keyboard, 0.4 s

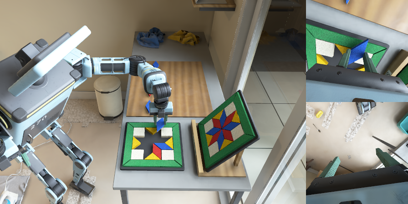R -477 737 461, 0 100 0, 67 0 75, 110. L 39 928 881, -1 100 1, 100 1 5, 39. Base. Camera 988, 0 67 74, 100 0 0

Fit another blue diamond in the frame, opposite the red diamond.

L> a16 f9 s46 e4 x6
